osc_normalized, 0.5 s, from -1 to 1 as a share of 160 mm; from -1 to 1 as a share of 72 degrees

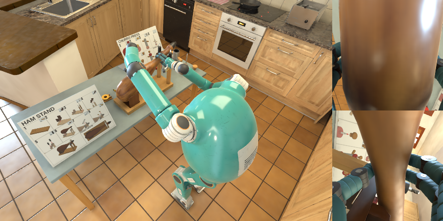R 630 -179 1030, 98 -1 -18, 17 38 91, 35, tips 0 -23 145, 12 31 146, -12 27 146. L 625 42 964, 0 -3 -100, 100 2 0, 103, tips 0 61 146, 12 -59 147, -12 -59 147. Base. Camera -221 615 1788, 46 -48 -75, -69 -72 5

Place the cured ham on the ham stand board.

[0.013, -0.004, -0.013, 0.000, 0.000, 0.000, 0.69, 0.000, 0.000, 0.000, 0.000, 0.000, 0.000, 0.000, 0.000, 0.000, 0.000, 0.000, 0.000, 0.000, 0.000, 0.000, -0.40, 0.000, 0.000, 0.000, 0.000, 0.000, 0.000, 0.000, 0.000, 0.000, 0.000, 0.000, 0.000]
